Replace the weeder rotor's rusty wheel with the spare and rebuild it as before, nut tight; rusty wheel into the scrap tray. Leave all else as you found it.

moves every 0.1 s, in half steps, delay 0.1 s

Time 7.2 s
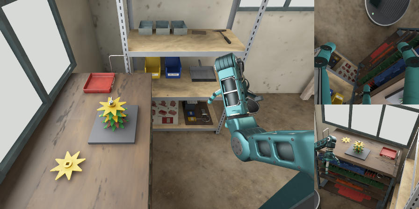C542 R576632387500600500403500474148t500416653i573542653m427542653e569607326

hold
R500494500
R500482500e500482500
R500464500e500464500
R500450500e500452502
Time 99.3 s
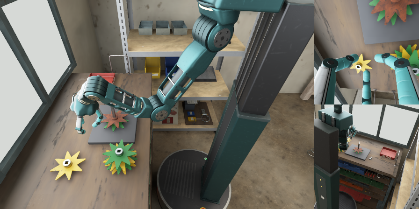C542 R429637373479598496575513435044t500470653i526515653m474515652e502625383

R564482585496524509500
R564484587496524509500
R562486584496524509500
R560488576497522508500
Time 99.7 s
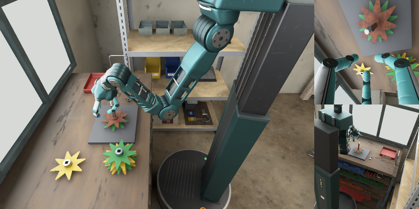C542 R442633391470595497561516422044t500470653i526515653m474515652e511631390

R550488564497520508500
R535492545499514506500
R519496528500508502500
hold
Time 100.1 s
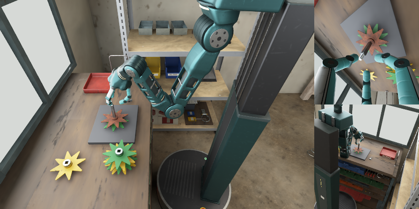C542 R453630404464593499549517414044t500470653i526515653m474515652e518634396

hold
hold
R500498500
Rt500484499i493496501m489507500
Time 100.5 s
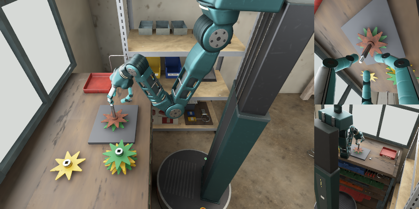C542 R453630406465594499548517414044t500470653i526515653m474515652e519635396

Rt500476502i486492495m484509503
Rt500476501i485491493m484509502
Rt500476499i485491493m483510501
Rt500480498i486492491m484509499
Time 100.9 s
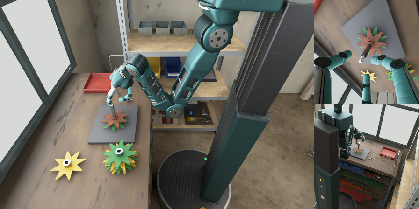C542 R454630406465594499548517414059t500449654i515509649m461523655e518635396

Rt500484499i487492491m485509499
Rt500490500i487493490m488507498
Rt500494500i488493489
Ri489493488
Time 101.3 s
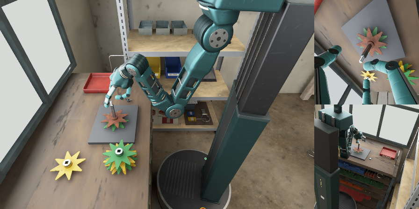C542 R454630406465594499548517414075t500428653i499500639m444532654e518635396

Ri489494488
Ri490494487
Ri493496489
Ri496498491
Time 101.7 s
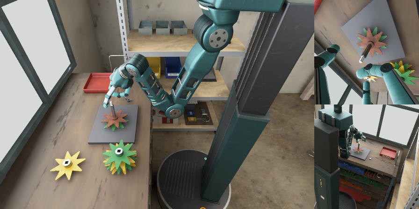C542 R454630406465594499548517414090t500425653i486492626m440535653e518635396

R500504500i498499493
R500512500i499499494
R500524500t500501500i499500494
R500542500t500502500i500500494
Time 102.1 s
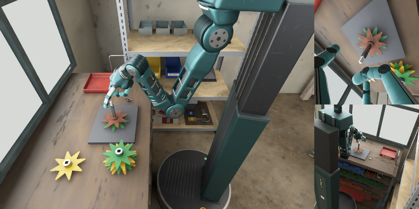C542 R454631406465594499548517414093t500425653i482490615m440535652e519635396

R502562500i500500495
R502578500
R500586500
R500580500
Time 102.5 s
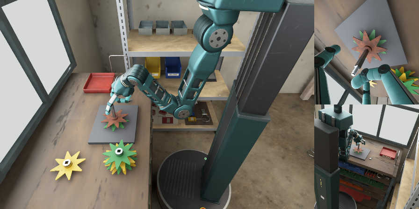C542 R454643406465594499548517414092t500427653i482490609m440535652e530638398

R500566500
R500544500
R500526500
hold
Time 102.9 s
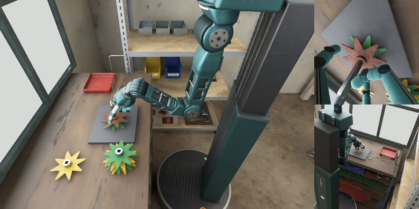C542 R454657406465594499548517414092t500427653i482490609m440535652e539639399

R500502500
hold
hold
R502510498
R502520498
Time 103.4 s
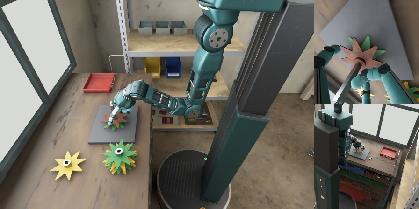C542 R453658406465593499548517414092t500427653i482490609m440535652e540639399

R502526500502502502500
R502524500
R498520500500500500500
R496516499
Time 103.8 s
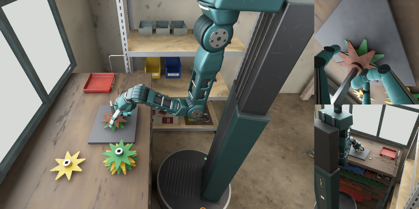C542 R454663405464593500547518414092t500427653i482490609m440535652e543639400

hold
R500504500
hold
hold
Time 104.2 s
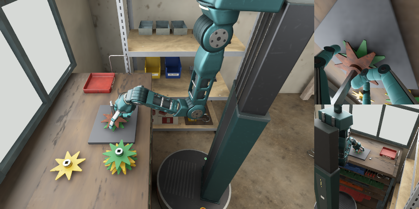C542 R453665405464593500547518414092t500427653i482490609m440535652e543639400

Rt500504500m508495500
Rt500517503m517490502
Rm517490501
Rt500514501m516491500
Rt500507500m516491499
